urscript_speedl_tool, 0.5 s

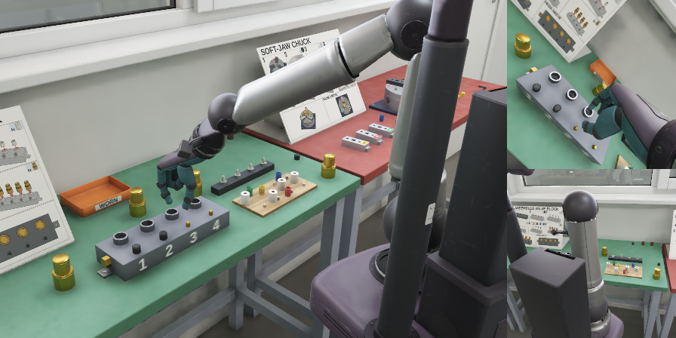R -145 550 953, 0 100 0, -88 0 47, 14, tips 15 26 124, 15 68 126, 6 43 74, -10 40 66, -21 39 59. Base. Camera 644, 1 44 90, 100 -2 0

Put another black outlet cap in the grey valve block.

speedl(in_tool([-0.205, 0.116, -0.008, 0.00, -0.01, 0.46]), a=5)
rq_move(217)
set_thumb([0.000, 0.000, 0.000])
set_index([0.000, 0.000, 0.000])
set_middle([0.000, 0.000, 0.000])
set_ring([0.000, 0.000, 0.000])
set_little([0.000, 0.000, 0.000])
set_base([0.000, 0.000, 0.000])
